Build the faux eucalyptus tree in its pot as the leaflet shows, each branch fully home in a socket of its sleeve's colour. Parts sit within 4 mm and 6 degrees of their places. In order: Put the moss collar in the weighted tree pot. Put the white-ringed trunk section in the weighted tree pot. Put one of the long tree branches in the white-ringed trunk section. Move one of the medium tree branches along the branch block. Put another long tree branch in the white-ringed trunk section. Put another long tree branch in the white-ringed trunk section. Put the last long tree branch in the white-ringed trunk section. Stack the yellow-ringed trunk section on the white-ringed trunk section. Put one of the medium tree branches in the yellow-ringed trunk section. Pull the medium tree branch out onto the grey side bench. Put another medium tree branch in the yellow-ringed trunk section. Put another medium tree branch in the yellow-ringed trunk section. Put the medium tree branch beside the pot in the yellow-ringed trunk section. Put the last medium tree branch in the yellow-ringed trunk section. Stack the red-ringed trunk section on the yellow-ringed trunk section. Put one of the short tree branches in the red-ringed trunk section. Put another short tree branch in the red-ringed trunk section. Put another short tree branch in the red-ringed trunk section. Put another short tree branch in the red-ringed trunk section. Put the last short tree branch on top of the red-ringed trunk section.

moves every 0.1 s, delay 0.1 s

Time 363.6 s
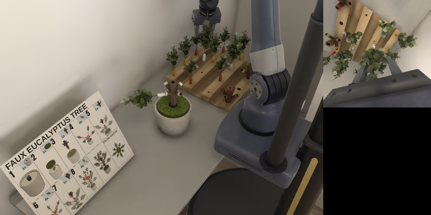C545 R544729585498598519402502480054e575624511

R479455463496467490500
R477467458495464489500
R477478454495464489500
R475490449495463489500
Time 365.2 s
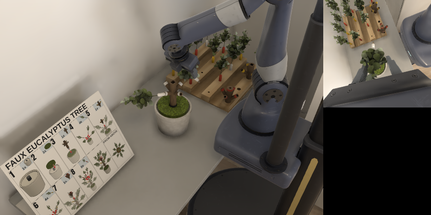C545 R524717503526588540582502442054e578618479

R517505469503461484500
R518504472504461483500
R518503476505462483500
R517502479506461483500
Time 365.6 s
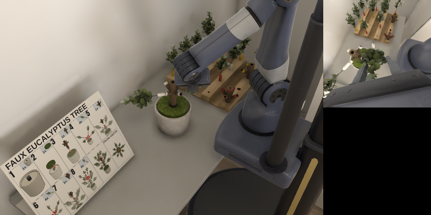C545 R532720488516579560597477504054e582618475

R517501482507462484500
R516500484509462484500
R514499487510463484500
R513499488511463484500
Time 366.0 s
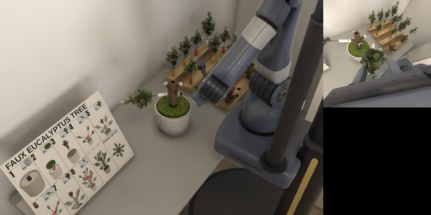C545 R538720480495568573572452550054e585617474

R512498490512464486500
R509497492512467488500
R507497494511473490500
R504498496509479492500
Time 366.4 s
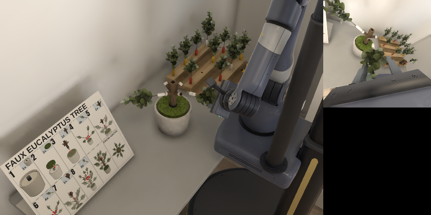C545 R543719475471559575533433566054e587617474

R503499498506486495500
R501499499503493497500
R501500500501497499500
hold
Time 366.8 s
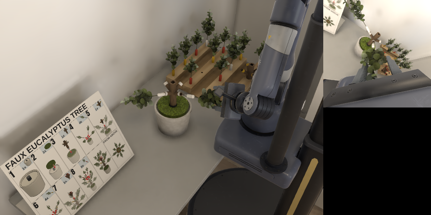C545 R544718474459555573511424564054e588617475

hold
hold
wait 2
R499500502
hold
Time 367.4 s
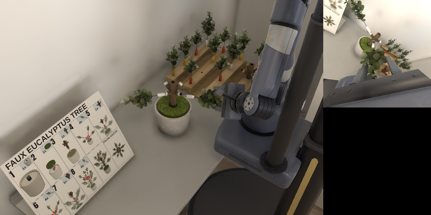C545 R544719474459555573511424564054e589617475

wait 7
R500500501
R500501502501501500500
R499501503
R497500503
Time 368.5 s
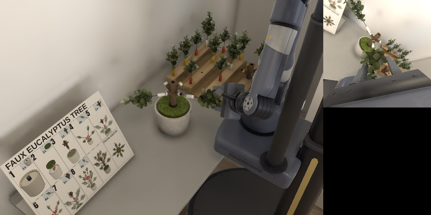C545 R544719475459554574512423563054e588617474

R497501503
R498502503
R499502503
R499502504
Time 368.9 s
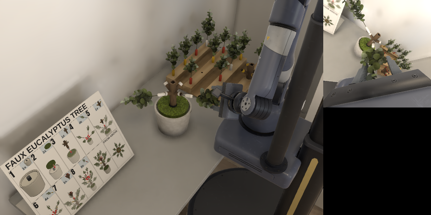C545 R542720475459554574512423563054e587617473

R499502504
R498502503
R498501503
R497502504
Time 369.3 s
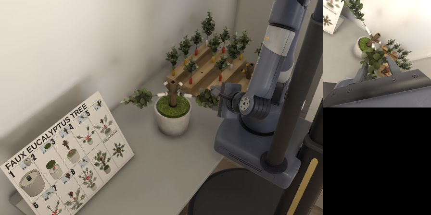C545 R542720477459554574512423563054e587617473

R497502505
R497502505
R497502504
R497503504
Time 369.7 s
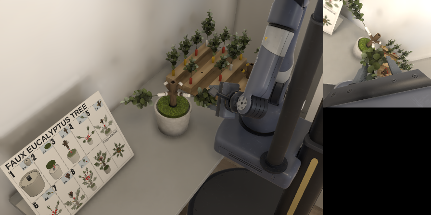C545 R540721478459554574512423563054e586617472

R497503504
R497502504
R497502504
R497502504
